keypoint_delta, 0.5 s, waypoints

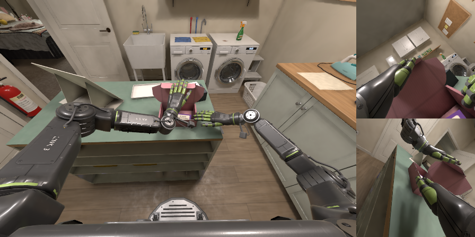R 175 548 410, -33 93 15, -87 -36 33, 30, tips 55 104 75, 27 144 97, 5 153 102, -18 145 97, -40 123 85. L 22 434 518, 21 61 77, -17 79 -59, 30, tips 56 -104 75, 27 -143 97, 4 -154 102, -18 -145 97, -40 -121 87. Base. Head -1 49. Camera 1411, 0 75 66, 100 0 0

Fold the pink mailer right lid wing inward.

R496514501501499492527515483t500501500i499489510m498491509r502488511l501500500 L499514538501510488503506497t499500500i500499499m500500500r500500500l500502502 B500500500
